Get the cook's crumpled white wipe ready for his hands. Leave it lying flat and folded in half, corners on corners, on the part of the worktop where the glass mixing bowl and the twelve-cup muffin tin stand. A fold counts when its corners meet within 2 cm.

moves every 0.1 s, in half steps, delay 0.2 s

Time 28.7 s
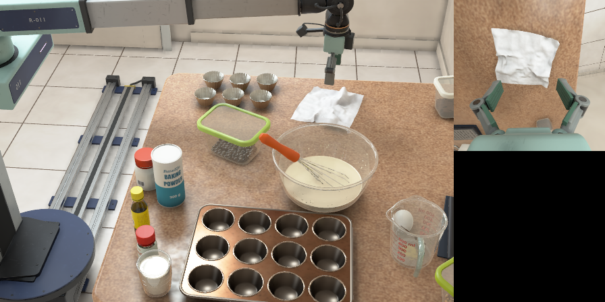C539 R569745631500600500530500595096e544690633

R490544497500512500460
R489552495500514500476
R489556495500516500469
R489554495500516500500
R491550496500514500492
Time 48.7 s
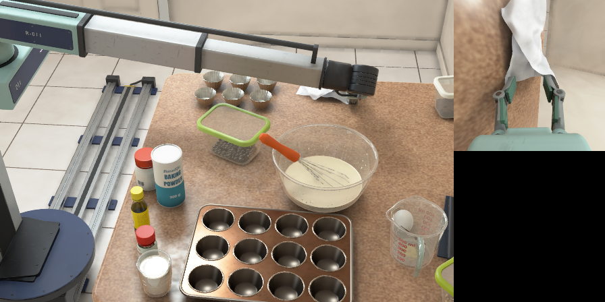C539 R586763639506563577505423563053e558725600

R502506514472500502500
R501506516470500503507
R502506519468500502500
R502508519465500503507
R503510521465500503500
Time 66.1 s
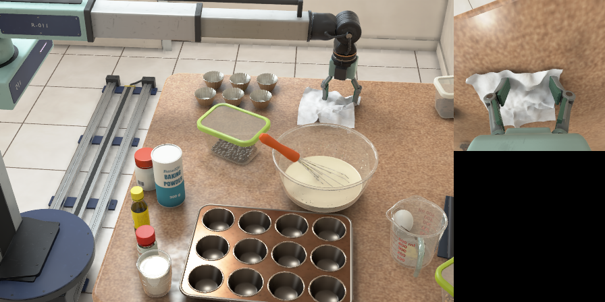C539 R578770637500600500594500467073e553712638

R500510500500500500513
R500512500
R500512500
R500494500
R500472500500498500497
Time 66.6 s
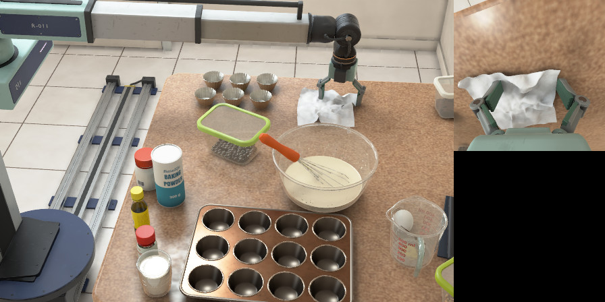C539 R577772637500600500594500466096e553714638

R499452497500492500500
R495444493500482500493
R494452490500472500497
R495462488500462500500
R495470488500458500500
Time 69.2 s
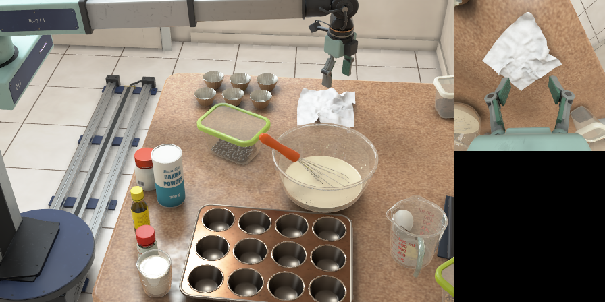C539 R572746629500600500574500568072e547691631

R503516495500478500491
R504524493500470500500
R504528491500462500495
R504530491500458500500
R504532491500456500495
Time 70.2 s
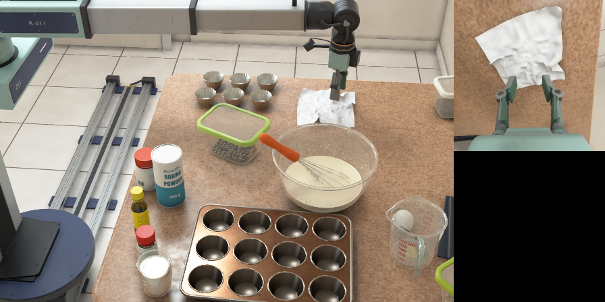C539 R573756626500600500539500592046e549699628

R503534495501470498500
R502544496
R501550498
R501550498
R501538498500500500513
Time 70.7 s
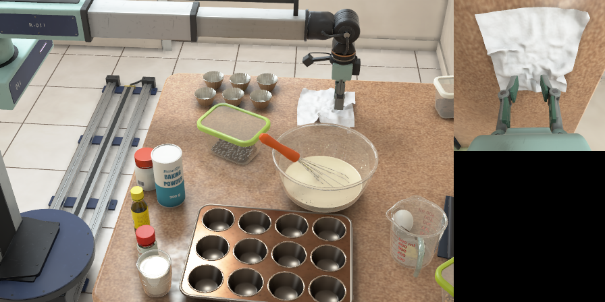C539 R574762624500600501515499599042e549706627

R500524500
hold
hold
hold
hold
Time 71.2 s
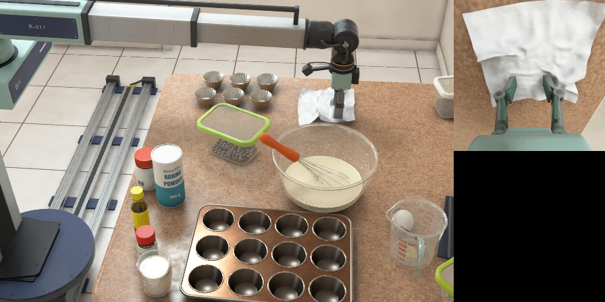C539 R574769624501600501513499599052e549712627

R500510500499500502513
R500514500
R500512500500500500516
R500514500
R500514500500500500516
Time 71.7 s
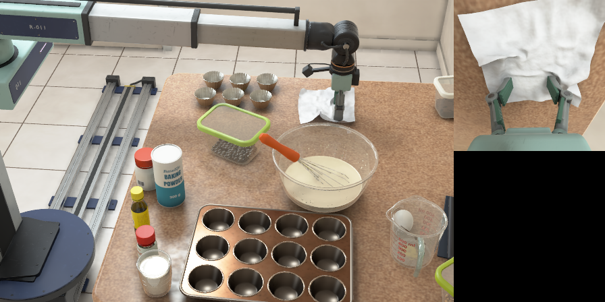C539 R574770624500600501513499599068e550712627

R500518500
R502508501
R502484501
R504460502500500500490
R508434502500500500490
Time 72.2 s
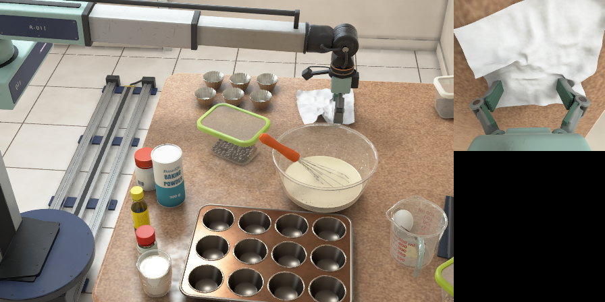C539 R574772624500600500513500599096e549714627

R513434504500500500467
R523458507
R527482509500500500460
R527498509500500500480
R523512507500500500491
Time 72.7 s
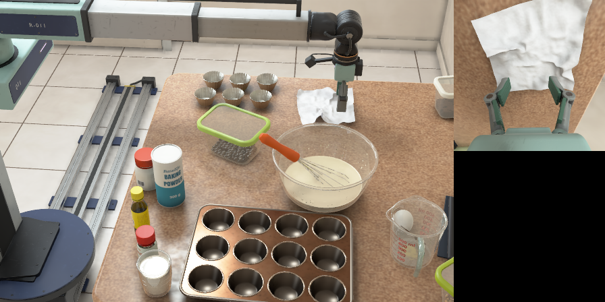C539 R576763625500600500513500599073e552705627

R518530504
R512540504
R506544501
R502536501500500500514
R500524500
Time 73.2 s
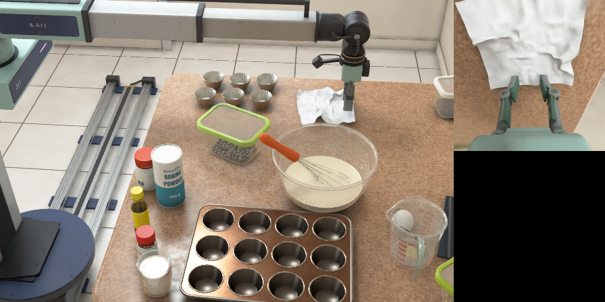C539 R581765626500600500513500599040e556708629

R500514500
hold
hold
hold
R500510500500500500513
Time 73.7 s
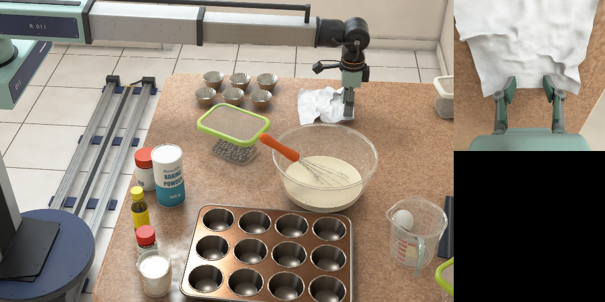C539 R581769626500600500513500599054e557712629

R500514500
R500512500500500500517
R500514500
R501514498500500500518
R500518500
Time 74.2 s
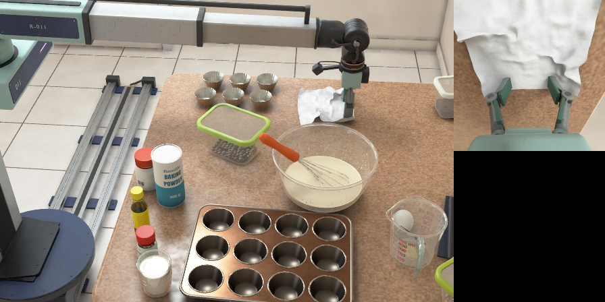C539 R581770627500600500513500599078e556713629

R501508498
R500484500
R496460500500500500490
R487432500500500500490
R470432501500500500465
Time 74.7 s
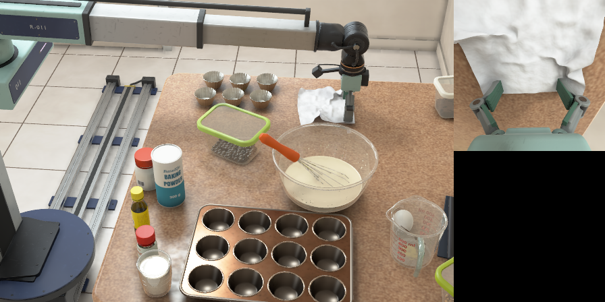C539 R581772626500600500513500599096e556714629

R455456500
R445482502502500501470
R444498501
R453514501500500500486
R466530501
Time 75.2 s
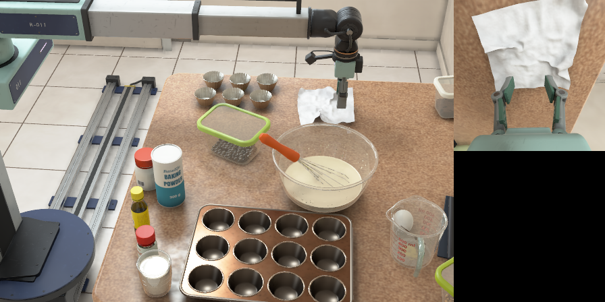C539 R575761627500600500513500599050e550704629

R479542501
R491546500
R497538501500500500515
R500524500
hold
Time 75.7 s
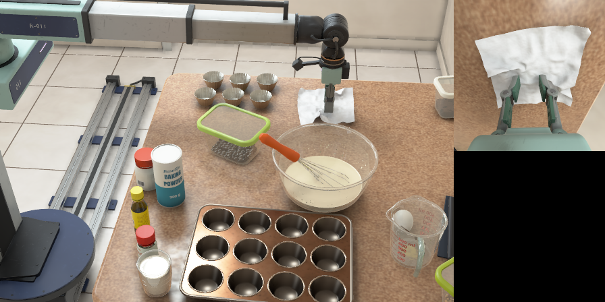C539 R568767627500600500513500599036e543710629

hold
R500512500500500500514
hold
R500512500500500500519
R500512500
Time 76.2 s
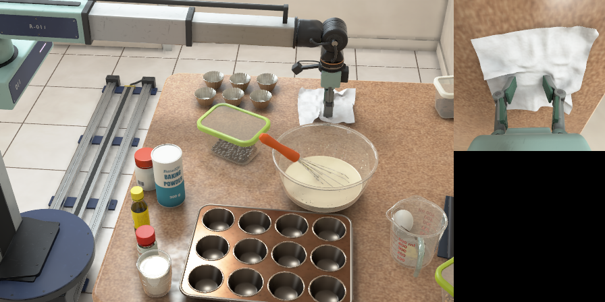C539 R567769627500600500513500599061e543712629

R502514501500500500519
R502520501
R502510501
R500486500
R500458500502504501500
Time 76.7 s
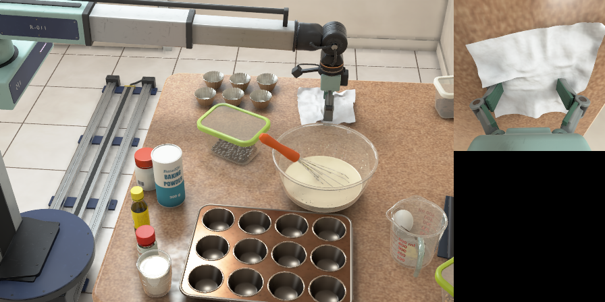C539 R568772627500600500513500599096e543714629

R501422498502510501500
R501396498500516500500
R503388499500522500500
R503398499500522500500
R502418501500520500500
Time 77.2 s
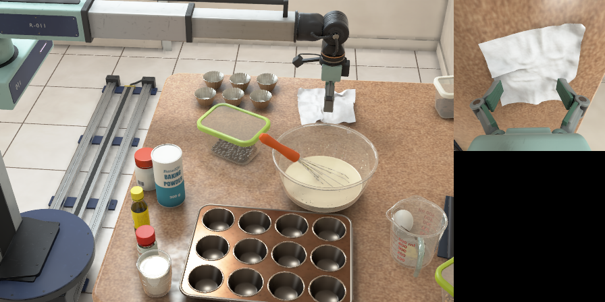C539 R568762627500600501517499598096e543705629

R500448500500514500500
R502474501
R500490500
hold
hold
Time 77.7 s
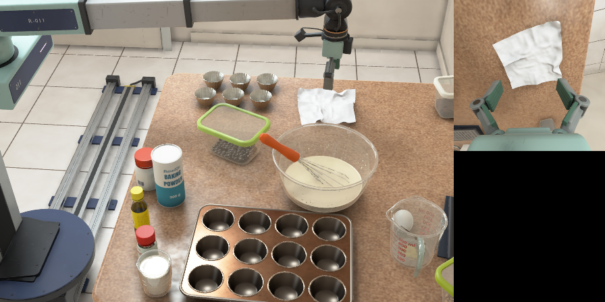C539 R568745627501600500530499595096e543690629

R499504497500508500497
R498506495500518500492
R495512491500528500500
R495514488500536500487
R493516488500542500500
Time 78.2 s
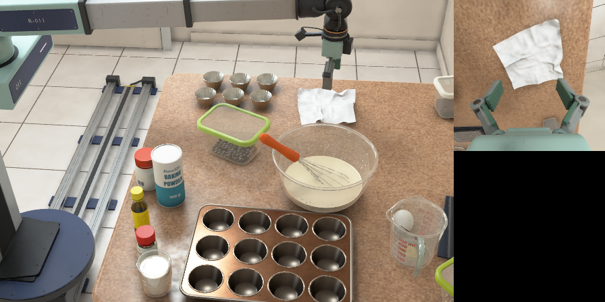C539 R568746626500600500536499593091e543690628

R493514488500544500495
R493514488500544500500
R493514488500544500495
R494516486500544500500
R494516486500544500495
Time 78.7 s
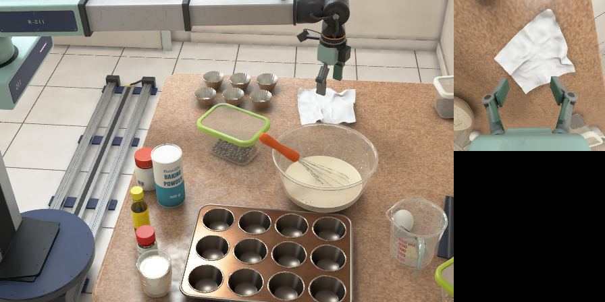C539 R566749624501600500560499580077e541693626

R494516486500544500500
R493516488500544500495
R493516488502542501500
R493516488501542503494
R493516488499544502500
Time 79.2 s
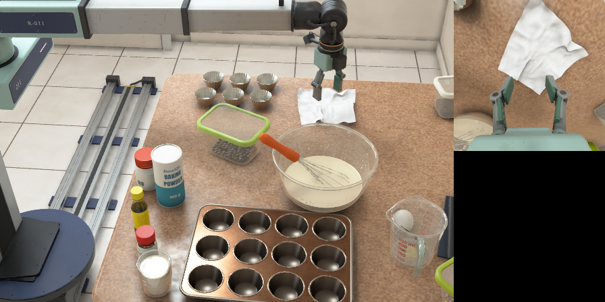C539 R565752621501600500583499556061e540696624

R493516488500544500495
R493516488500544500500
R493514488500544500495
R495516488500544500500
R494516490500542500500
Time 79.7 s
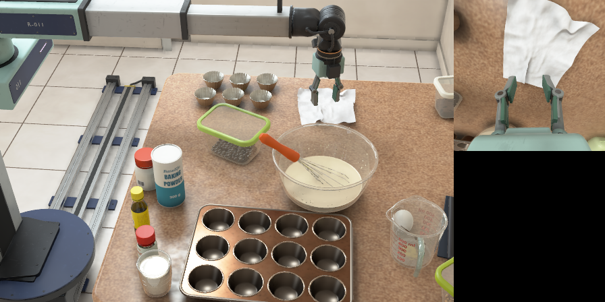C539 R563756618500600501597500522046e539699621

R495520491500534500500
R495526491500526500500
R496538494500516500500
R498548495500508500497
R499552497500502500497
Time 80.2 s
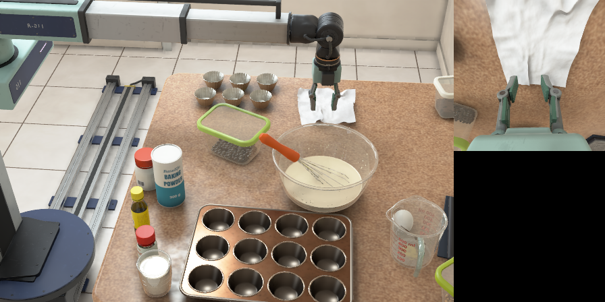C539 R562760616500600501600500496044e538703619

R500546500500500500511
R500532500
R500520500500500500528
R500516500
R500514500500500500524
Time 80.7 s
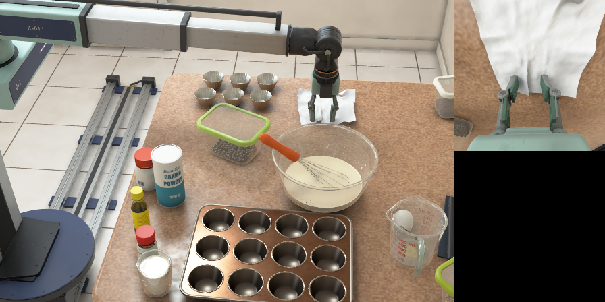C539 R562769615500600501600500494049e537711619

R500512500
R500510500500500500516
R500514500
R502514501
R500496500
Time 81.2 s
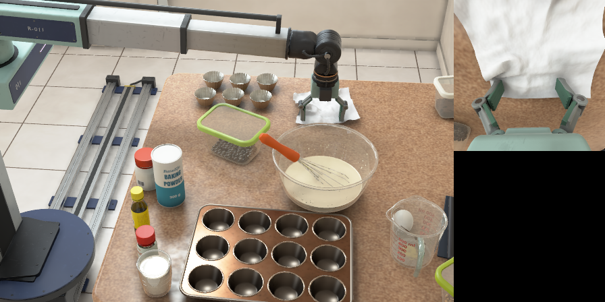C539 R562772615500600501600500494096e537713619

R500476500500498500500
R500454504500492500500
R500442509500482500500
R501448512500472500500
R503462513500464500500
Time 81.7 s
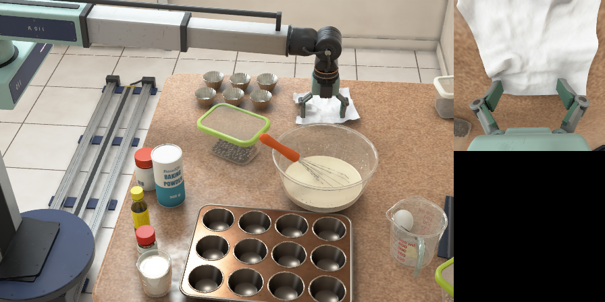C539 R562769615500600501600500495096e537711619

R502468514500458500500
R501470516500456500500
R502472519500456500500
R502472519500456500500
R502472519500456500500
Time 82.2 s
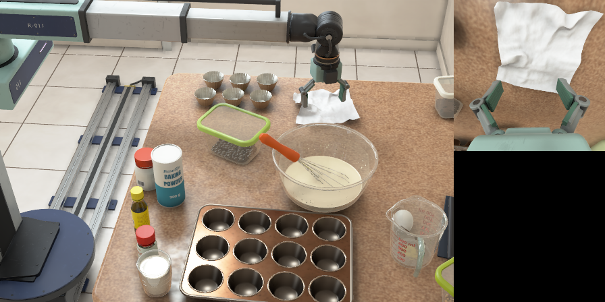C539 R562759619500600500597500524096e538703621

R501472516500456500500
R501472516500456500500
R501472516500456500500
R501472516500456500500
R503472517500458500500
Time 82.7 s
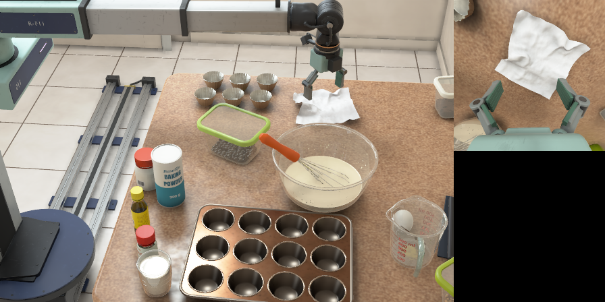C539 R563753622500600500584500555096e538698625

R503472517500458500500
R503472517500458500500
R502476514500464500500
R501482512500472500500
R501490507500484500500
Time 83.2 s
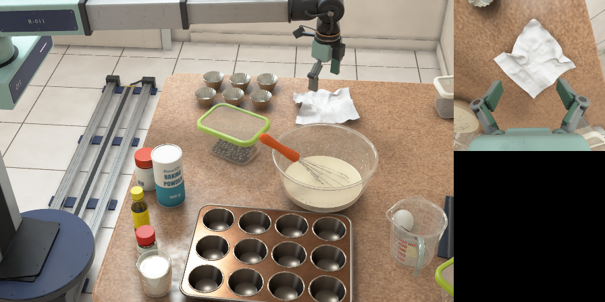C539 R563748626500600500564500577096e538692628

R501496503500492500500
hold
R500500500
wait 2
R499504502500508500494
R501510503500518500482
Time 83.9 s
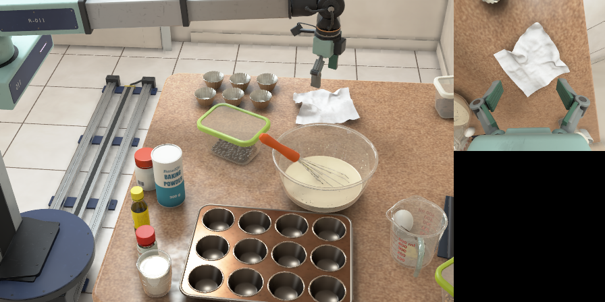C539 R563745627500600500554500584096e538690629

R504516506500530500500
R505520507500538500471
R507522508500544500500
R505522507500546500489
R505522509500546500500
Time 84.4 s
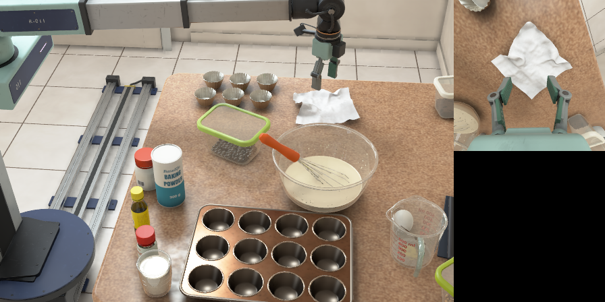C539 R564748628500600500568500573067e539692630

R505522509500546500487
R506522510500546500500
R507524508500546500488
R507524508500546500500
R505524509500546500488
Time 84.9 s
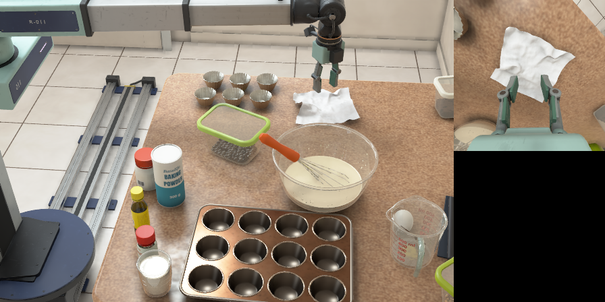C539 R565753630500600500589500546040e540696632

R505522509500546500500
R505522509500546500493
R504524506500540500500
R504528506500532500500
R503540504500520500500
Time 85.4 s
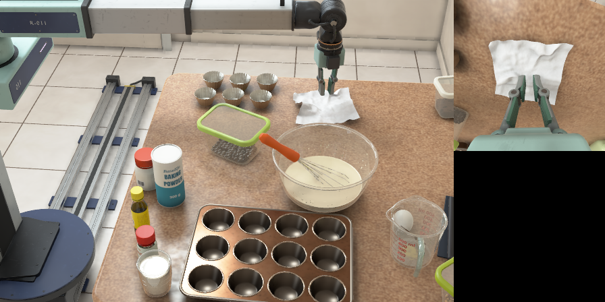C539 R566758632500600500599500512014e541701634

R503550504
R502554501
R502548501500500500513
R500532500
hold
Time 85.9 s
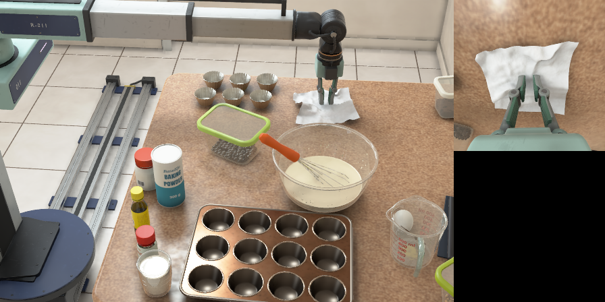C539 R567766633500600500600500501014e542709634

hold
R500514500500500500513
hold
hold
hold
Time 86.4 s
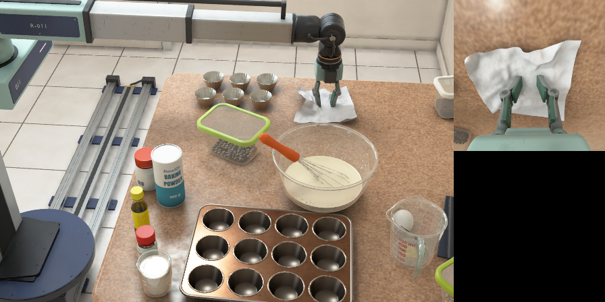C539 R567769633500600500600500501039e542711634

hold
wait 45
R500510500502500501513
hold
R500512500500500500526
R502514501
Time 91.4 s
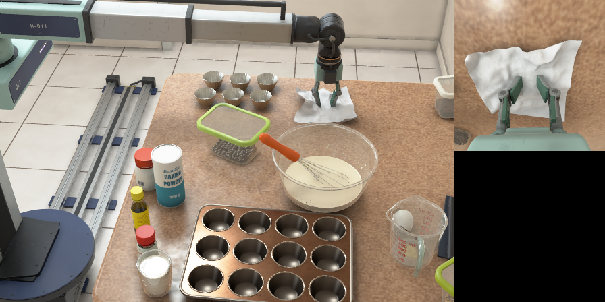C539 R566769633501600500600499501039e542711634

R500510500500498500515
R500512500
R500512500500500500516
R500516500
R502514501500500500500
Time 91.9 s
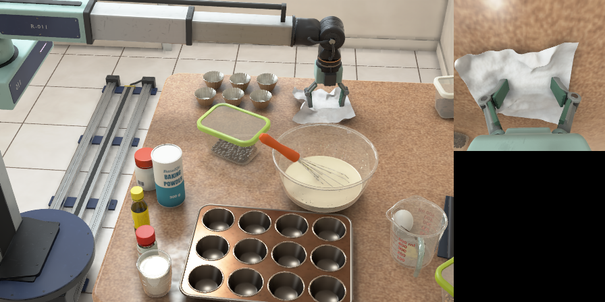C539 R567771633500600501600500501082e541713634

R502494501
R503470499500500500490
R503440495
R503418490500500500466
R506434483
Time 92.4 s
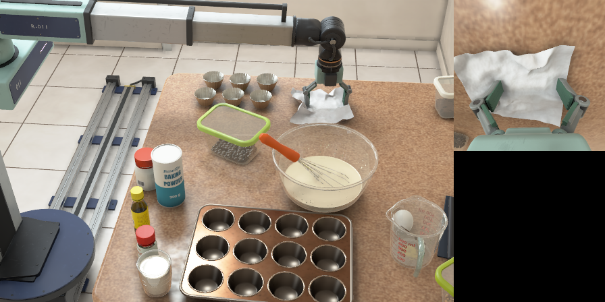C539 R567771633500600500600500501096e542713634

R511464479500500500460
R511486474500500500472
R512498472500500500468
R511504474
R508512479
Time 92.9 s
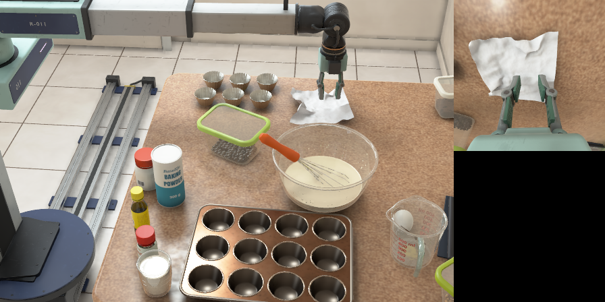C539 R568759629500600500600500501031e543703631

R507528486
R504544491
R503554495
R501550498500500500513
R500534500
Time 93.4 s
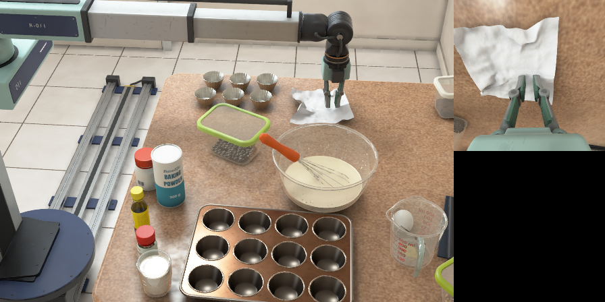C539 R570763625500600501600500501014e545706627

hold
hold
R500514500499500502514
hold
hold
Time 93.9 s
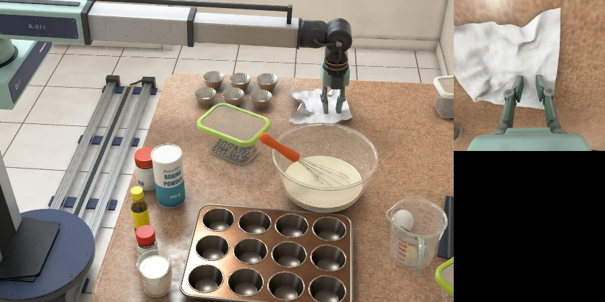C539 R570769625501600500600499501029e545711627

hold
R500510500500500500497
hold
R500510500502500501508
R502510501502500501510
R502512501500500500515
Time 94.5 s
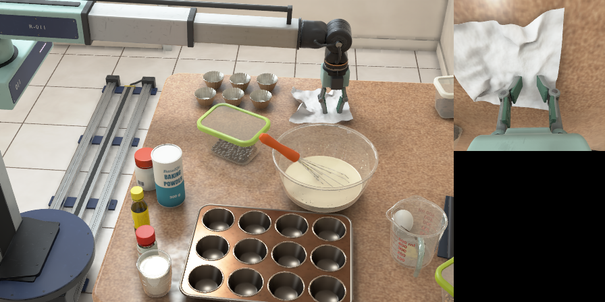C539 R570769625501600500600499501037e545711627

hold
R500508500500500500512
R500510500
R500510500500500500514
R500512500
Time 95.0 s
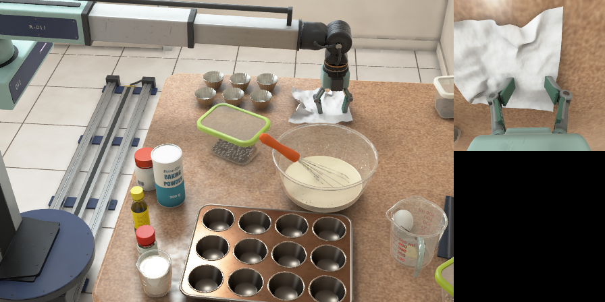C539 R570770625501600500600499501067e545712627

R500512500499500502516
R500516500
R502514501
R500496500
R500474500501498498500
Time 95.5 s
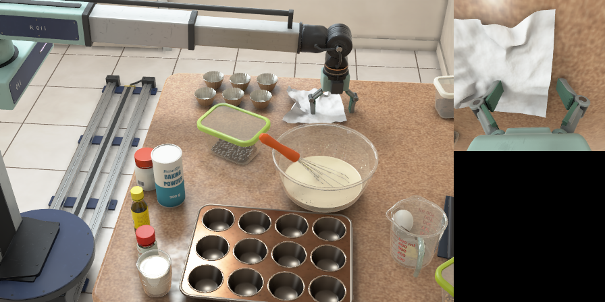C539 R570772625500600500600500501096e545714627

R496444503501492498500
R489418504501486498500
R483414507500474500500
R478420509500464500500
R473424509500458500500
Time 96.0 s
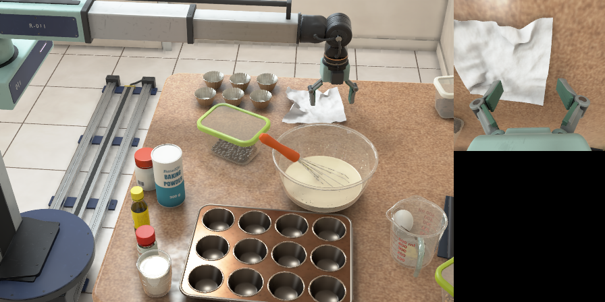C539 R569763625500600500600500506096e545707627

R473428509500460500500
R479440507500466500500
R483456507500474500500
R491474505500484500500
hold
